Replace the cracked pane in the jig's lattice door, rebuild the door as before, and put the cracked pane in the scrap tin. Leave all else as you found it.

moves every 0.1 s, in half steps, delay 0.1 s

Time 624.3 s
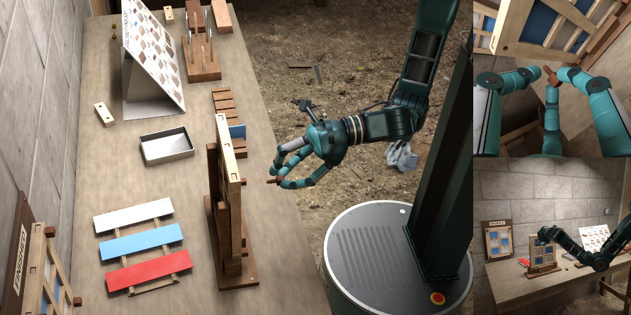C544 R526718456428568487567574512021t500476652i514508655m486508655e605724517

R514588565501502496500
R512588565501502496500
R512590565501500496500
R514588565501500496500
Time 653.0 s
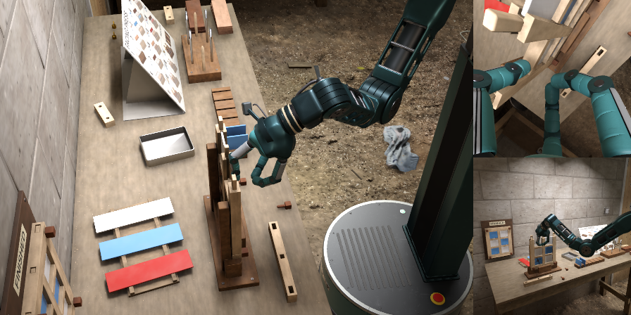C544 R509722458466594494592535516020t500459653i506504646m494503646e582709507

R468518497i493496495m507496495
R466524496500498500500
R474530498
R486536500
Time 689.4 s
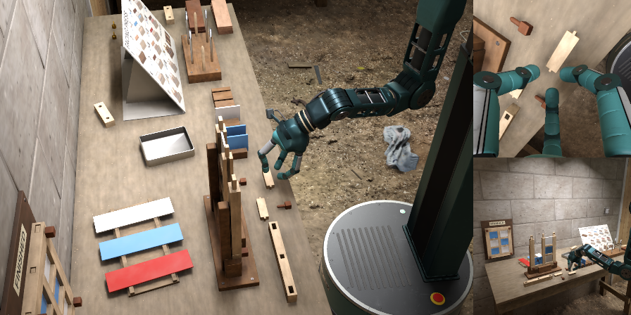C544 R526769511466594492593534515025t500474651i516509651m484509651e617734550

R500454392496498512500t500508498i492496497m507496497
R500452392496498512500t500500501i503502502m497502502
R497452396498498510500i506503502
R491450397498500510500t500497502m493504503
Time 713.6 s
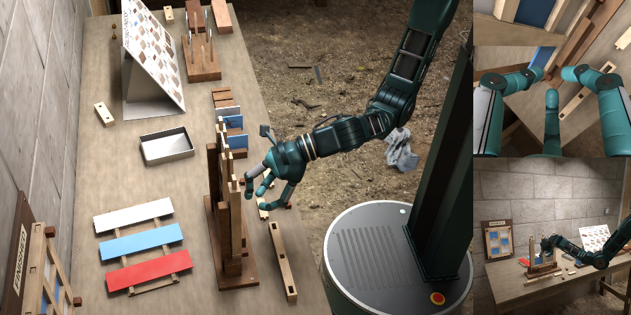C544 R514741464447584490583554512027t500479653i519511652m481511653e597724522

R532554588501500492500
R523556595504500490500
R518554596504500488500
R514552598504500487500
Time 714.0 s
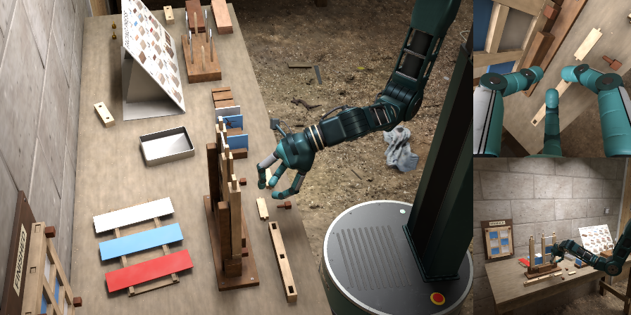C544 R521752482451587491586550512027t500479653i519511652m481511653e607731536

R512552597506498489500
R512552597506498489500
R515550594506500491500
R517546584503502492500
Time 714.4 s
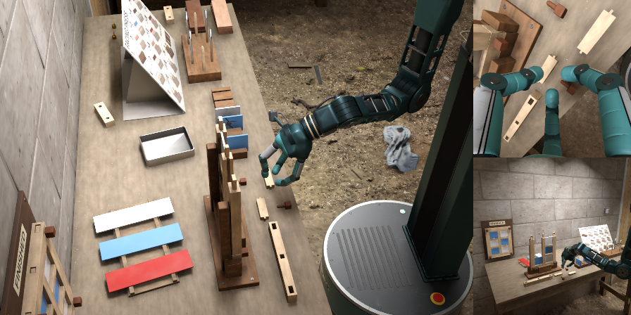C544 R524763503459591493590541515027t500479653i519511652m481511653e615734548

R515542569501502494500
R510530548501500496500
R505520529
R502508512
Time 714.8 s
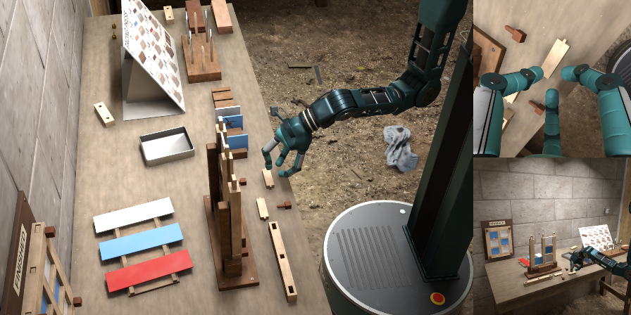C544 R528772518463593494592537515027t500479653i519511652m481511653e623734554

hold
hold
Rt500498499i498499500m502499500
Ri496498498m504498498
Rt500498499
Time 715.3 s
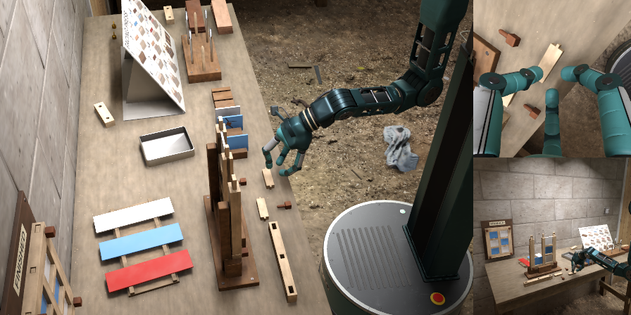C544 R528773519463593495592537515026t500478652i518510652m482510652e624734554

Rt500497499i496498498m504498498
Rt500497500i496498498m504498498
Rt500496500i496498498m504498498
Rt500495501i496498498m504498498
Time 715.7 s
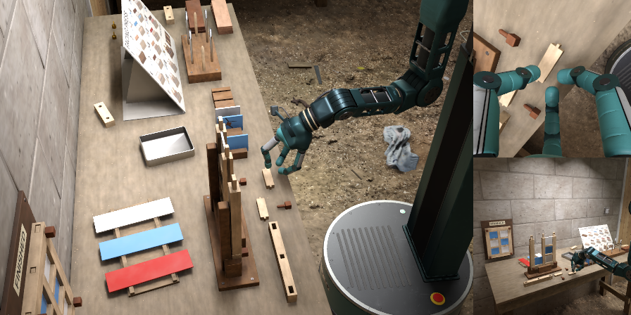C544 R528773519463593495592537515021t500474651i513508650m487508650e624734554

Rt500495501i496498498m504498498
Rt500495501i496498498m504498498
Rt500496500i496498498m504498498
Rt500496500i496498498m504498498
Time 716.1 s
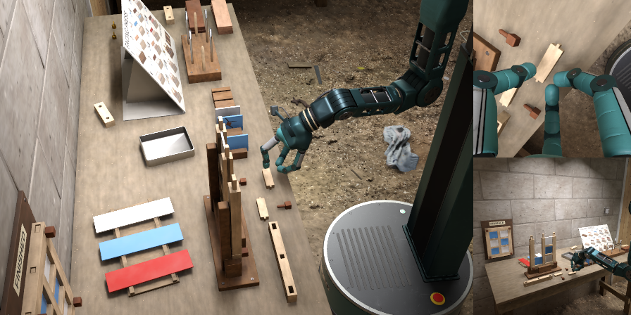C544 R528773519463593495592537515019t500468652i509505647m491505648e624734554

Rt500496500i496498498m504498498
R498502500t500491500i493496495m507496495
R496514499500500498500i493496495m507496495
R492528497m507496495
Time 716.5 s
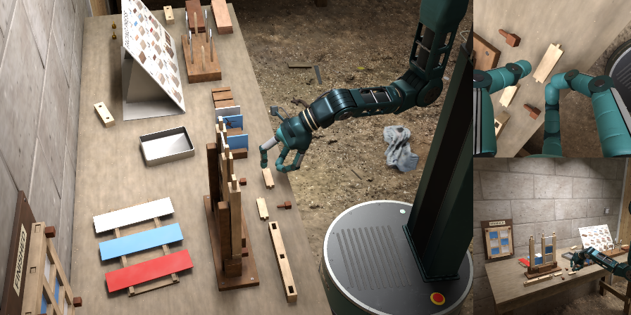C544 R527774519464593495592537515020t500459652i506504645m494504646e623734554

R490540496498500498500
R492544497
R494538499
R494526499
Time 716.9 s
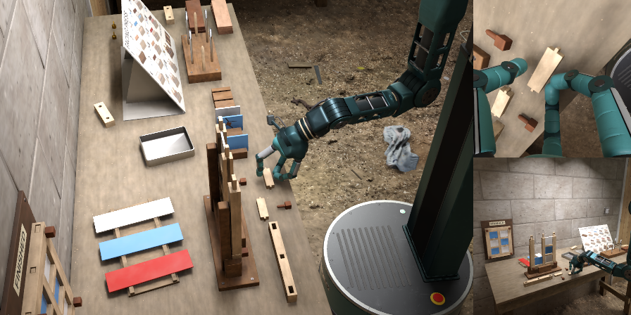C544 R526781518465593494592536515021t500457652i506503645m494504646e622735553

R496512499
R498504500
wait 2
Rt500504502
hold
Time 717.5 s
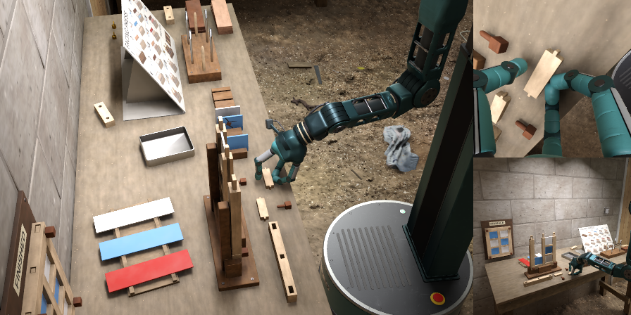C544 R525783518465593494592536515021t500457652i506503645m494503645e621734553

Rt500504502
Rt500504502
Rt500504502
Rt500504502
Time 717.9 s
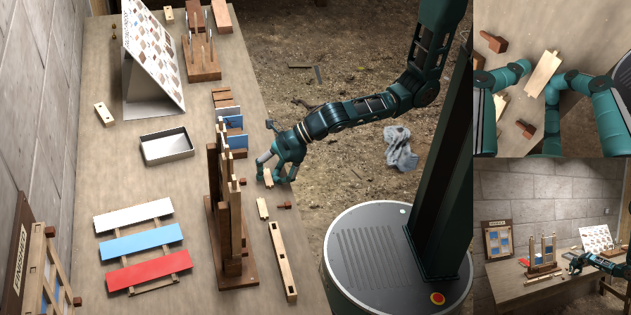C544 R525783518465593494592536515017t500463655i506503645m494503645e621734553

Rt500505501
Rt500507500
Rt500508499
Rt500509499
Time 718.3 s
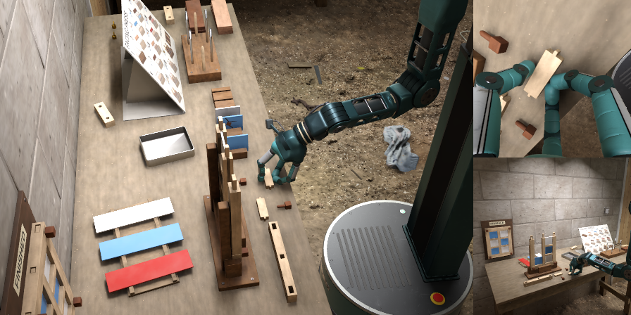C544 R525783518465593494592536515014t500467657i506503645m494503645e621734553

Rt500509499
hold
R500500502
R500488502
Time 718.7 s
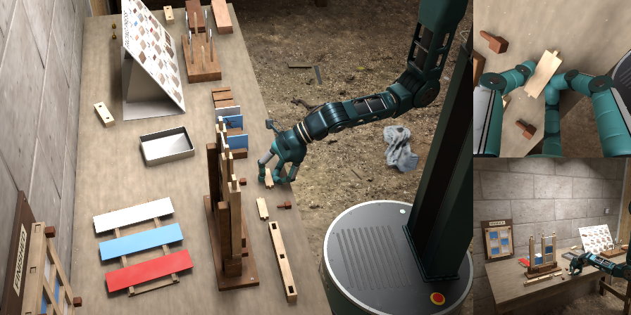C544 R525783518464593494592536515014t500469658i506503645m494503645e621735553

R500470500
R499448494500500498500
R496430487
R493416470
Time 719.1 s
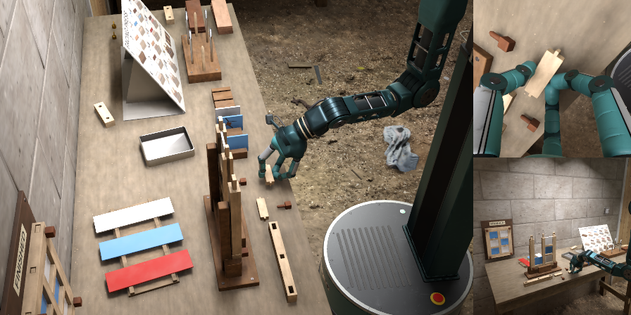C544 R525778518465594494592535515013t500469658i506504645m494504646e621735553

R489408454502498498500
R489410441
R488412435
R489414433502498498500
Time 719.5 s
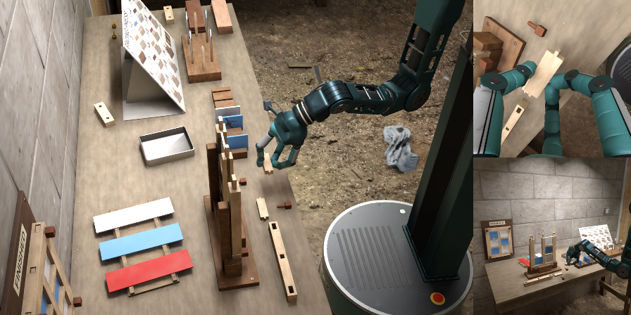C544 R523760510466594495593534516013t500469658i506504645m494504646e612734548

R489414433
R491416432502500500500
R491416432502500500500
R491416434
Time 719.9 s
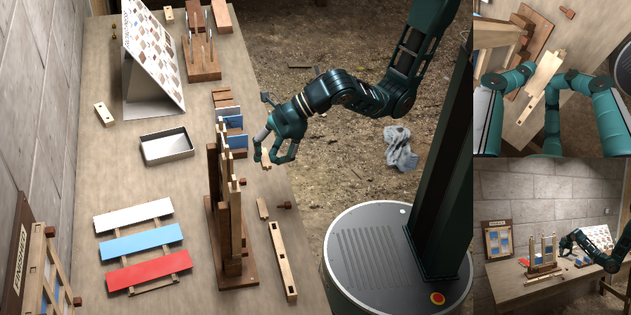C544 R521742495466594496593534517013t500469658i506504645m494504646e600730535

R489414433502498500500
R489414433
R486414435502498498500
R483416434
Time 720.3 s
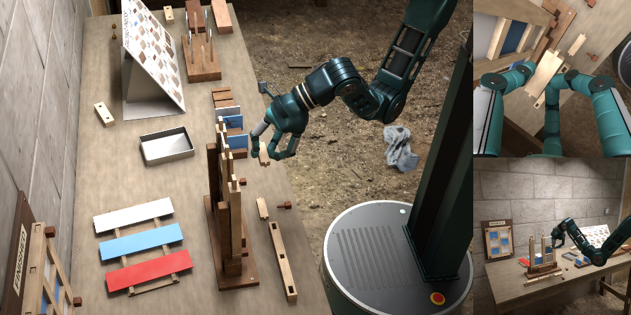C544 R519724481466594497592534518013t500469658i506504645m494504646e589721520

R476418435502500498500
R468424434501500496500
R458432436499500494500
R446454444497500493500
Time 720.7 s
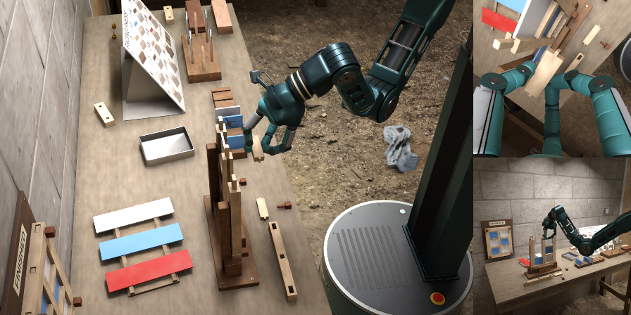C544 R513705466469595499593531519013t500469658i506504645m494504646e577701503

R440480458495502493500
R452498474495502493500
R466504484495502495500
R483504493
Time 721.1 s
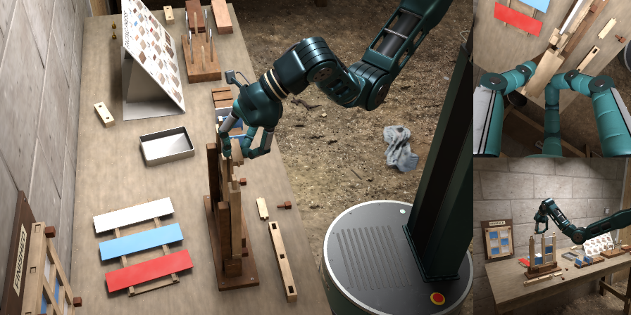C544 R503701458474597497595526517013t500469658i506504645m494504646e570691500

R494502499498500500500
hold
hold
R500512500500500502500
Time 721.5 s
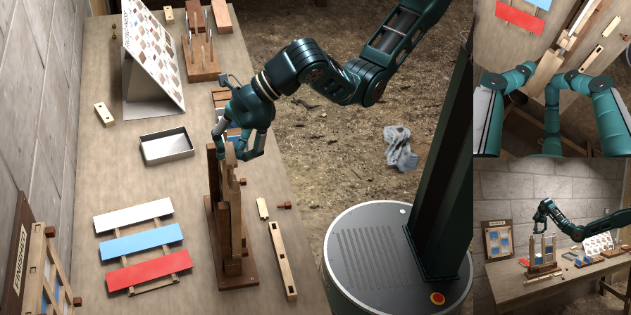C544 R502701457475597496595525517013t500469658i506504645m494504646e570690500

R500526498499498504500
R502536498
R502538500500500502500
R500532500
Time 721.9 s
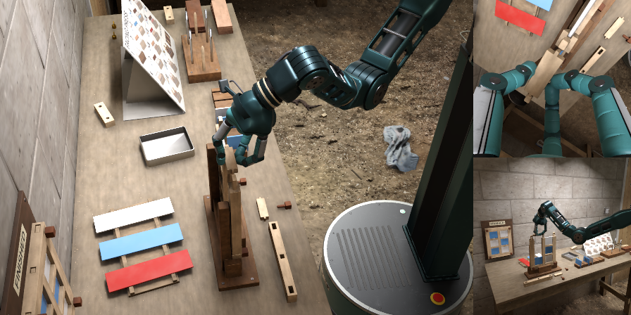C544 R502706457473596495595527518013t500469658i506504645m494504646e571694501

R500524500
R500518500
R500516502
R500508502500500502500
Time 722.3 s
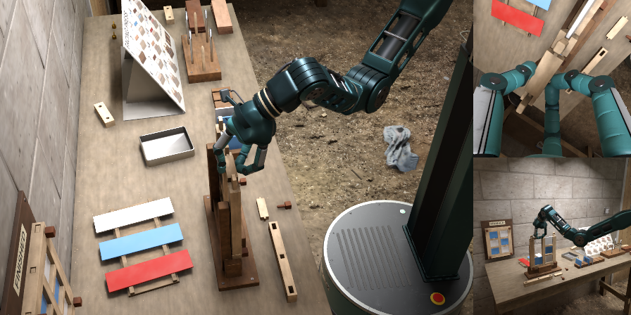C544 R502711457473596495595528517013t500469658i506504645m494504646e573697502

hold
hold
R500500500
R500502500
R500514498499500504500
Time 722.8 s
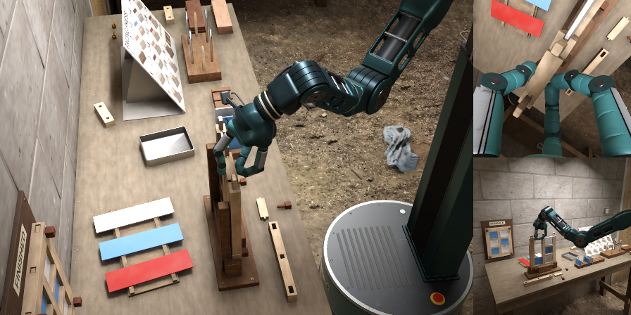C544 R502713457472596495594529517013t500469658i506504645m494504646e573698503

R502528498499502508500
R502548498499502508500
R502558498499500508500
R500566500
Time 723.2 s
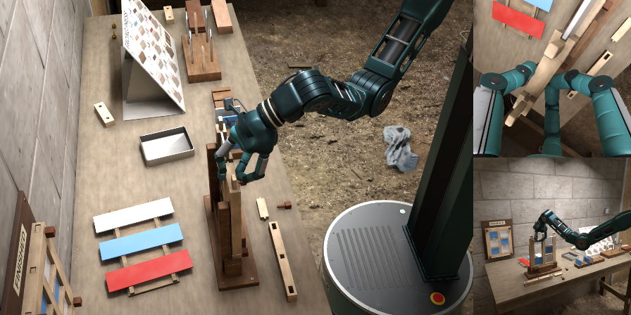C544 R502718457468595495593532516013t500469658i506504645m494504646e576702504

R500568500499500504500
R500568502499500506500
R502568500498500510500
R502566500498500512500
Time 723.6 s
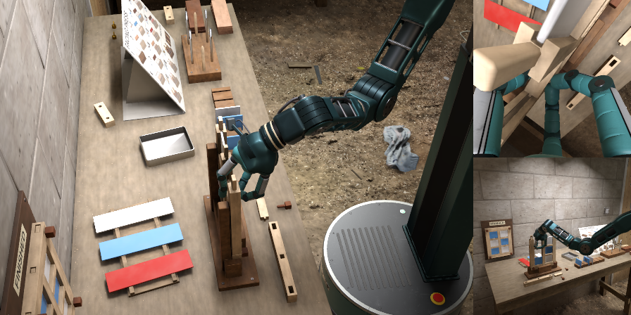C544 R502732457465593494592536516013t500469658i506504645m494504646e580708508

R502564500498500510500
R500554500499500506500
R500542500499500504500
R500528500
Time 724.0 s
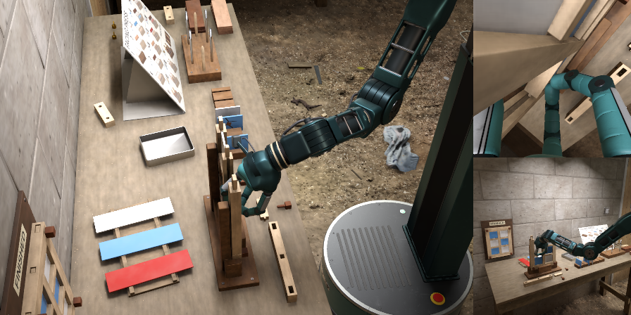C544 R502745457458590493589543516013t500469658i506504645m494503645e585714512

R500520500500500502500
hold
hold
hold
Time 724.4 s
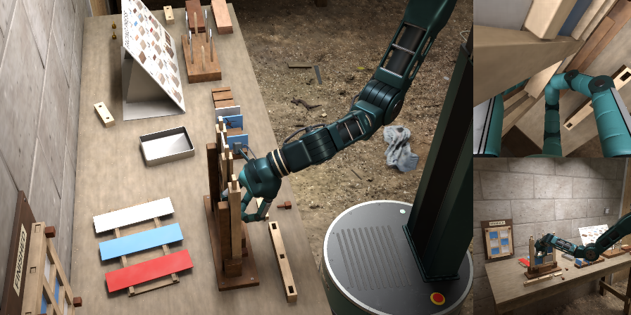C544 R502748457456590493588544516013t500469658i506504645m494503645e586715512

hold
R500504500
Rt500504499
Rt500496498
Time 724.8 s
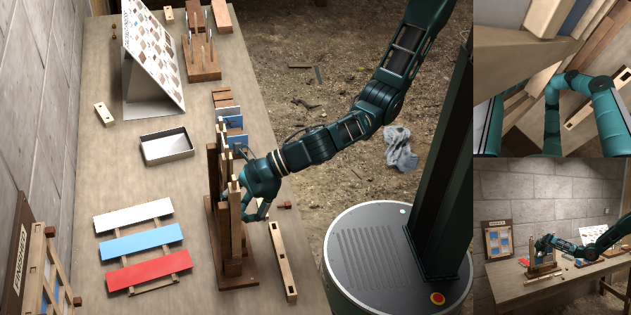C544 R502748457456590493588544516014t500469658i506504645m494503645e586715512

hold
Rt500496498
Rt500493499
Rt500494499
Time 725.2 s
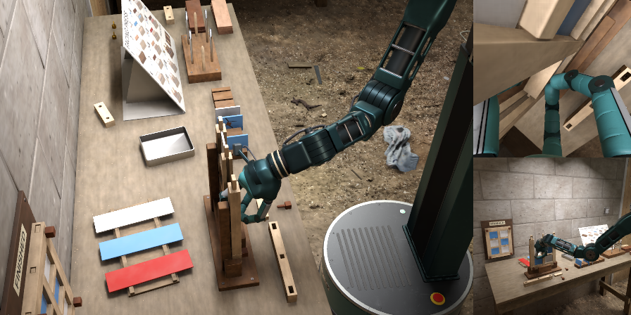C544 R502749457457590493589544516017t500464656i506503645m494503645e586715512

Rt500495498
Rt500496498
Rt500497498
Rt500499499
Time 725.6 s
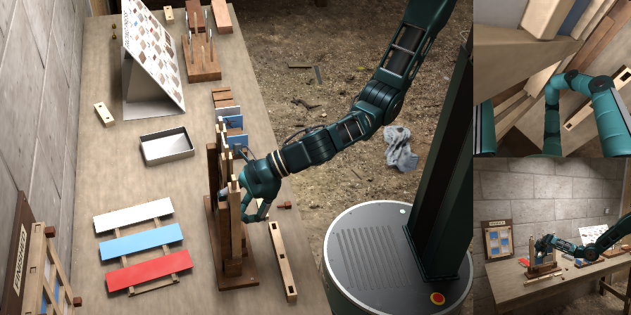C544 R502749457457590493589544516021t500457654i506503645m494503645e586715512

hold
hold
R504486501t500504499i512507507m488507507
R508470501t500509499i513507507m487507507
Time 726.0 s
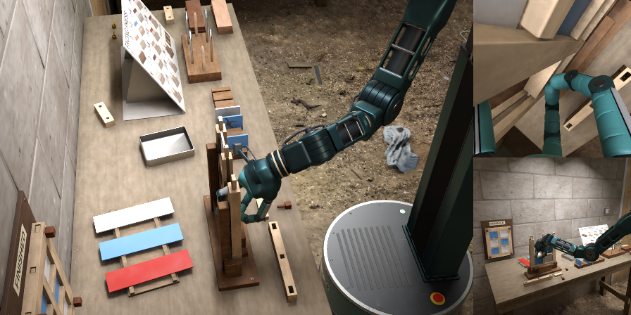C544 R502749457457590493589544516022t500457653i506503645m494503645e586715512

R512460502t500512500
R518458503t500511500
R533460508500504500500t500511500
R546466514500508500500t500501500i499499500m501499500
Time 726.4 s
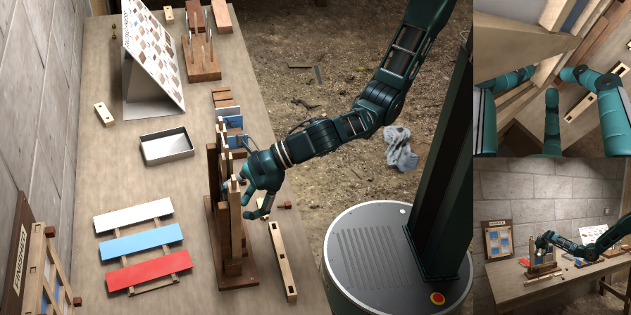C544 R504741457457590493588544516032t500469652i518510652m482510652e586715512

R547476532498520500500t500503498i493496497m507496497
R540488553498532500500t500504500i500500501m500500501
R525502579496542499500t500504501i502501501m498501501
R510512599494544497500
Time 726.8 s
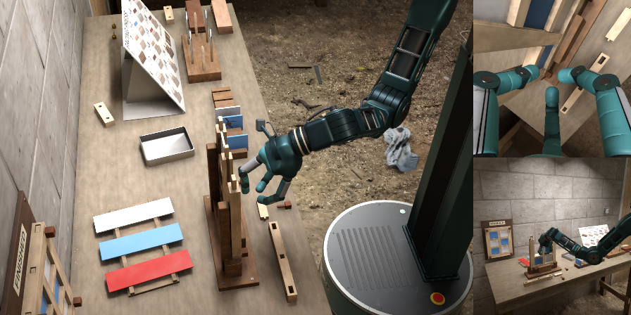C544 R514736465456590499590544500024t500476652i516509652m484509652e592719515

R496518609493542495500t500501499i499499499m501499499
R490518610493540493500t500502500i501501500m499501500
R484518609493540493500t500502500
R480518608493540493500
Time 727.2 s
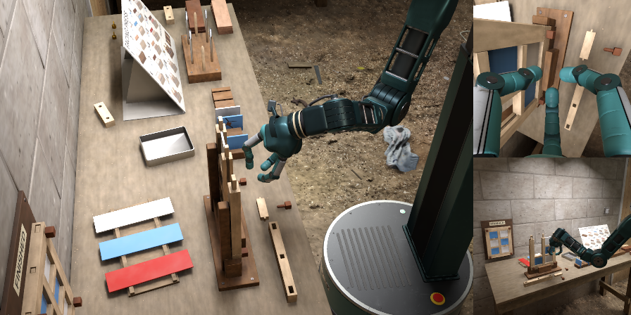C544 R514739485459591506587541474025t500477652i517510652m483510652e593723521

R478516606493540491500
R476516608493538491500
R472514607491538490500
R472516607492540488500
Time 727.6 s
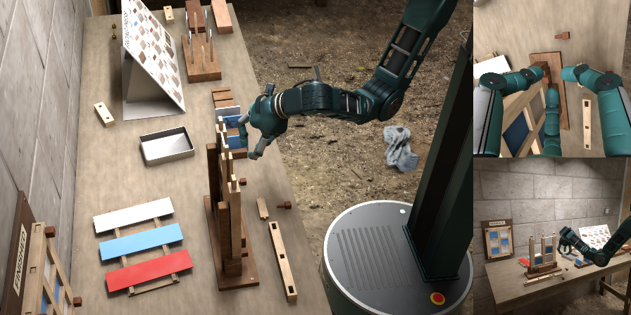C544 R510743508467594511578533448026t500479652i518511652m482511652e589724528

R470514605492540488500
R470516605494540489500
R470520605494540489500
R472522605494538489500
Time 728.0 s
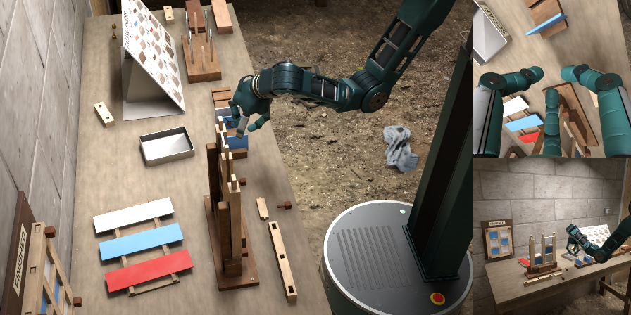C544 R504746530478597512562523425026t500479652i518511652m482511652e582722535

R472526605493538491500
R473530603493538491500
R473534601495536491500
R475536599495532491500
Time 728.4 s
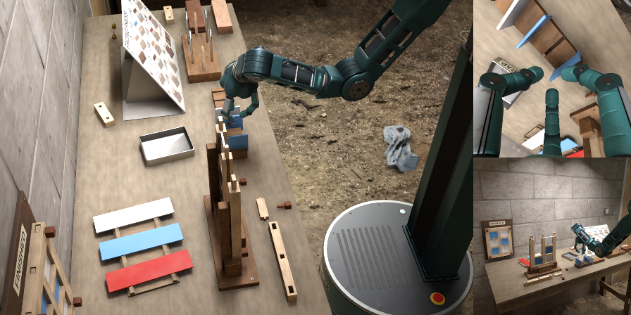C544 R498753555491599511538514408026t500479652i518511652m482511652e571717545

R479534590495528493500
R483530576497524495500
R487522555498518498500
R492514533498510500500
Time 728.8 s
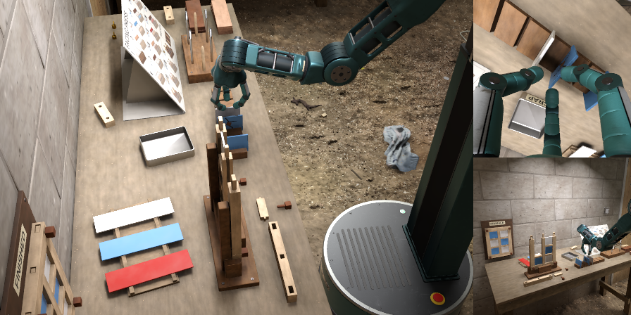C544 R494759571498600509521510403026t500479652i518511652m482511652e565713551

R495506515500504500500
hold
hold
hold
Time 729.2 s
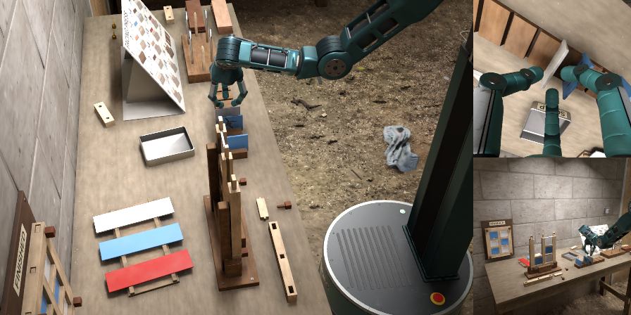C544 R493761576499600509517509402026t500479652i518511652m482511652e563711553

R503512496t500505500i496498500m504498500
R503526494
R503534494t500505500i496498500m504498500
R503534496t500505500i496498500m504498500
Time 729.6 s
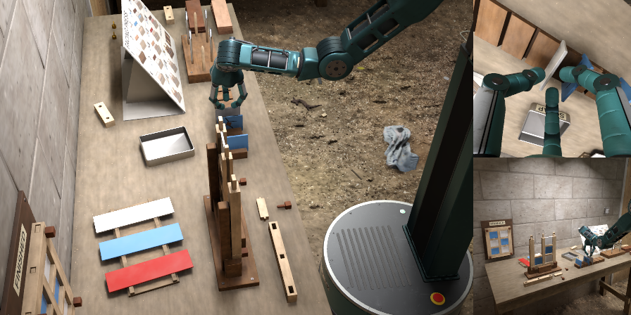C544 R493763575499600509517509402020t500482652i516509652m484509652e563711553

R502532498t500505500i496498500m504498500
R500526500t500505500i496498500m504497500
Rt500500499i496497500m504497500
R500504500t500499500i496497500m505497500
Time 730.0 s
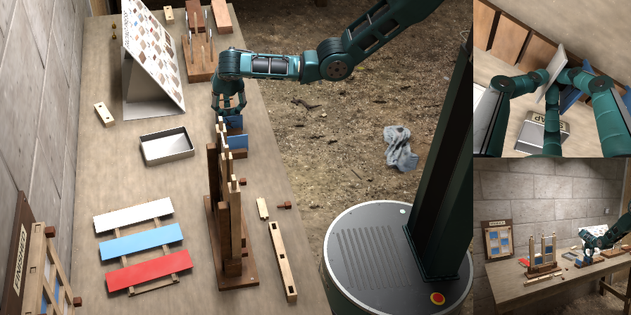C544 R494770575499600509517509402010t500487653i512507653m488507653e563711553

Ri495497500m500500499
Ri495497500
Rt500502499m501499499
Rt500505498i495497497m506497498
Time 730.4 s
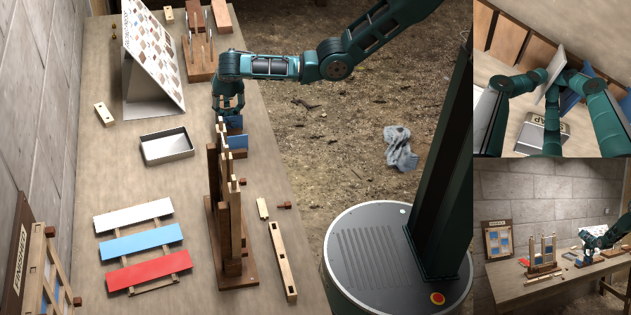C544 R494770575499600509517509402007t500485653i508505653m490506652e563711553

Rt500507497i493496495m509495497
hold
Rt500507497
hold
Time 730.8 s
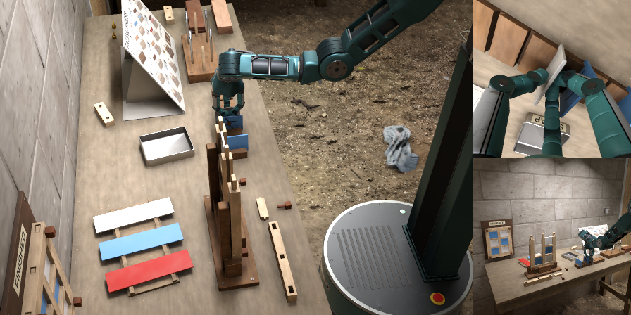C544 R494770575499600509517509402003t500486653i506504653m493504652e563711553

hold
R500484500
R500464500
R500442498502494502500
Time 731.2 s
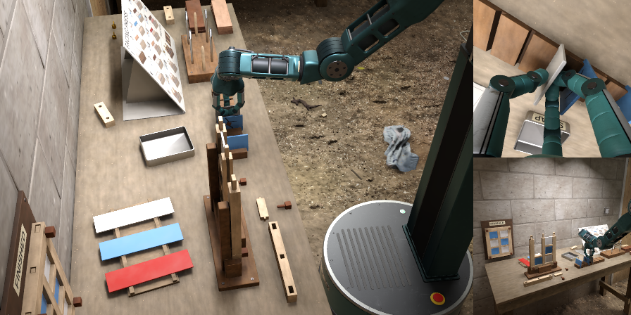C544 R494768575499600509517509402003t500486653i507504653m493504652e564711553

R499430492501488504500
R499420471501476504500
R498418449501466504500
R502424427502462502500
